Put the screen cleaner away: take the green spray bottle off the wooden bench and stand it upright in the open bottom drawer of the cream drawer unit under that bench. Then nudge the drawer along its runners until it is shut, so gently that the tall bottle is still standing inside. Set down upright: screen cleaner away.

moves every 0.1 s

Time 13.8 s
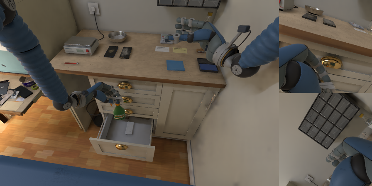C546 R540570412409504541541499591154t526483696i537667699m507668700r478668694e594478307 L463672398574567506509500400018t529440699i538396698m507397696r478384694e406526348 E508546

R501525498e500533504 L500524499e501530501
R501525498e499532504 L500524499e501530501
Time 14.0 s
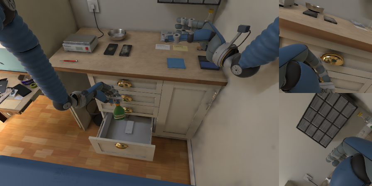C546 R540570412409504541541499591154t526483696i537667699m507668700r478668694e595478307 L463672398574567506509500400018t529440699i538396698m507397696r478384694e406526348 E508546

R501525498e499532504 L500524499e502529501
R501525499e499533504 L500524499e502530501
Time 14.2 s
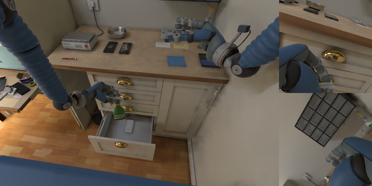C546 R540570412409504541541499591154t526483696i537667699m507668700r478668694e594478307 L463672399574567506509500400018t529440699i538396698m507397696r478384694e406526348 E508546

R501525499e500533504 L501524499e502530501
R501525499e500533504 L501524499e501530501
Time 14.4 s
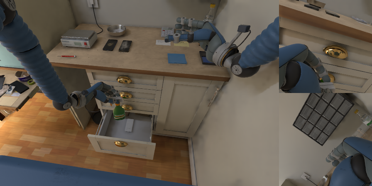C546 R540570412409504541541499591154t526483696i537667699m507668700r478668694e594478307 L463672399574567506509500400018t529440699i538396698m507397696r478384694e406526348 E508546

R501524498e500532503 L501522499e501528500
R501520498e499529501 L500518499e501524499
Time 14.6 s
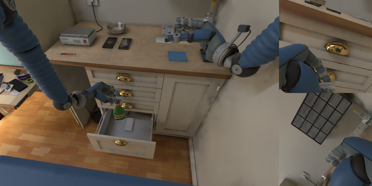C546 R540569412409504541541499591154t526483696i537667699m507668700r478668694e594478307 L463672399574567506509500400018t529440699i538396698m507397696r478384694e406526348 E508546

R501514498e499523501 L500512499e501519500
hold
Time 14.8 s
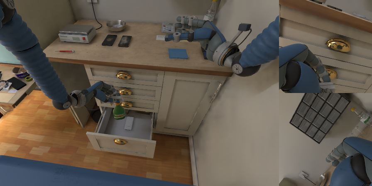C546 R540568412409504541541499591154t526483696i537667699m507668700r478668694e594477306 L463670399574567506509500400018t529440699i538396698m507397696r478384694e406524347 E508546

hold
hold
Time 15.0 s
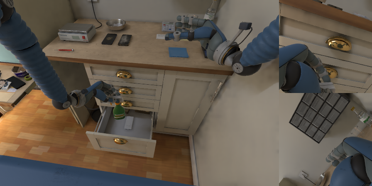C546 R540568412409504541541499591154t526483696i537667699m507668700r478668694e594476306 L463670399574567506509500400018t529440699i538396698m507397696r478384694e406524347 E508546

hold
hold
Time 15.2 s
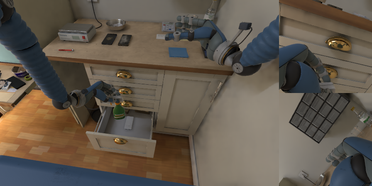C546 R540568412409504541541499591154t526483696i537667699m507668700r478668694e594476306 L463670399574567506509500400018t529440699i538396698m507397696r478384694e406524348 E508546

L500507499
L500518499
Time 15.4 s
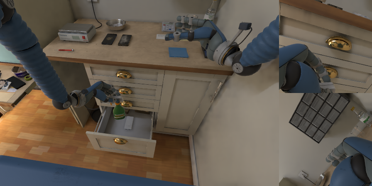C546 R540568412409504541541499591154t526483696i537667699m507668700r478668694e594477306 L463671399574567506509500400018t529440699i538396698m507397696r478384694e406525348 E508546

L500535498
L500549498
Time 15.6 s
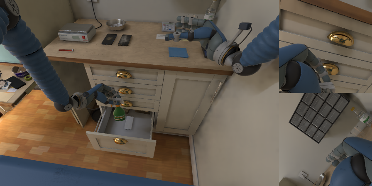C546 R540568412409504541541499591154t526483696i537667699m507668700r478668694e594477306 L463677399574567506508500400018t529440699i538396698m507397696r478384694e406529349 E508546

L500560499
L500567499
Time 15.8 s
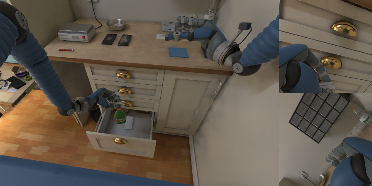C546 R540568412409504541541499591154t526483696i537667699m507668700r478668694e594476306 L463687399575566505507499400018t529440699i538396698m507397696r478384694e407538349 E508546

L499571499
L499572498
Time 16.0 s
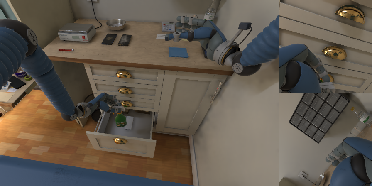C546 R540568412409504541541499591154t526483696i537667699m507668700r478668694e594476306 L463698399575566505507499400018t529440699i538396698m507397696r478384694e407550349 E508546

L499572498501498502500
L499572498
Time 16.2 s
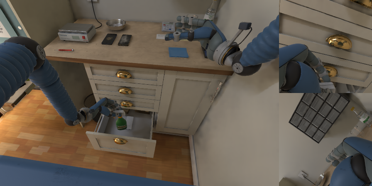C546 R540568412409504541541499591154t526483696i537667699m507668700r478668694e594476306 L463710399575566504507499400018t529440699i538396698m507397696r478384694e408562348 E508546

L500571499
L500569499
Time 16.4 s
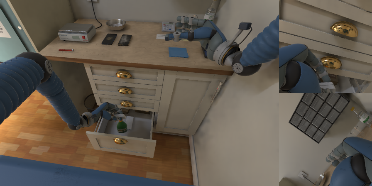C546 R540568412409504541541499591154t526483696i537667699m507668700r478668694e594476306 L463722399575566504506499400018t529440699i538396698m507397696r478384694e410574346 E508546

L499561499
L499550499502497502500
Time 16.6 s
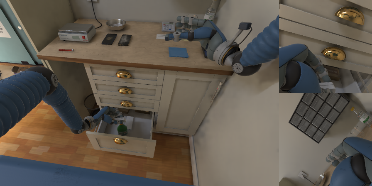C546 R540568412409504541541499591154t526483696i537667699m507668700r478668694e594476306 L463730399575566504506499400018t529440699i538396698m507397696r478384694e412585342 E508546

L499536499
L500525499
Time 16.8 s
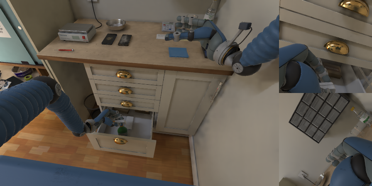C546 R540568412409504541541499591154t526483696i537667699m507668700r478668694e594476306 L463737398575566505507499400018t529440699i538396698m507397696r478384694e413593339 E508546

L500517500
L500512500
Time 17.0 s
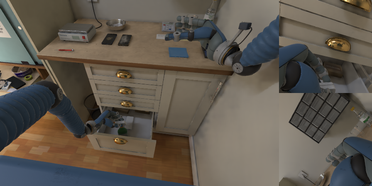C546 R540568412409504541541499591154t526483696i537667699m507668700r478668694e594476306 L463742399575566506508500400018t529440699i538396698m507397696r478384694e414597337 E508546

hold
hold
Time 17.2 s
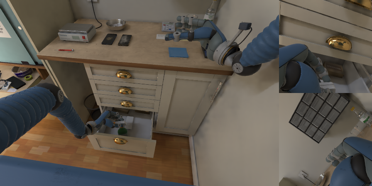C546 R540568412409504541541499591154t526483696i537667699m507668700r478668694e594477306 L463743399574566507509500400017t529440699i538396698m507397696r478384694e414599336 E508546

L500501498
hold
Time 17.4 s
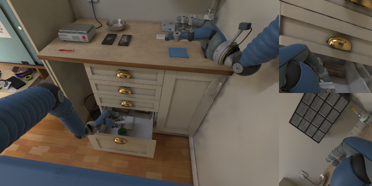C546 R540568412409504541541499591154t526483696i537667699m507668700r478668694e594477306 L463743399574567507509500400017t530440699i538396698m507397696r478384694e414599337 E508546

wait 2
Lt499486496i500507499m500506498
Lt499500500i500501500m500501500
Lt500501500i500499500m500499500r500498500
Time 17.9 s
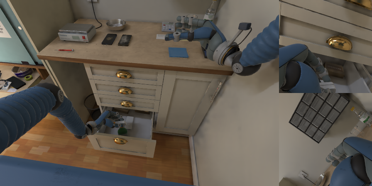C546 R540568412409504541541499591154t526483696i537667699m507668700r478668694e594477307 L463743400574567507509501400020t530442699i539395699m507397696r478384694e414599337 E508546

L501502497t500502500i500497500m500497500r500497500
Lt500503500i500496500m500496500r500495500
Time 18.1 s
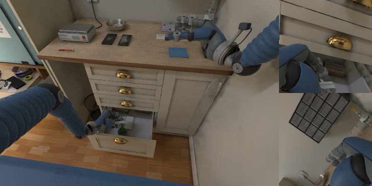C546 R540568412409504541541499591154t526483696i537667699m507668700r478668694e594477306 L463743399574567507509501400022t530443699i539394699m507395696r478382694e414599336 E508546

Lt499512499i500491500m500490501r500492500
Lt498525499i499482501m500481502r500485500
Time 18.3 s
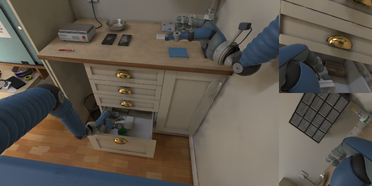C546 R540568412409504541541499591154t526483696i537667699m507668700r478668694e594477306 L463744399574567507509500400037t529450699i539387699m507388697r478376694e414600336 E508546

Lt497522499i499483501m500482503r500490500
Li499491501m500491502r500497500
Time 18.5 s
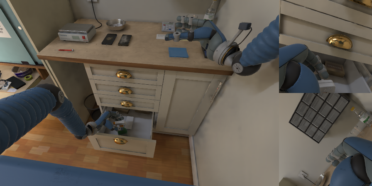C546 R540568412409504541541499591154t526483696i537667699m507668700r478668694e594477306 L463744399574567507509500400062t528464698i538376700m507377698r478368694e414600336 E508546

Li499500500m500500501r500504500
Li499505500m500504500r500506500
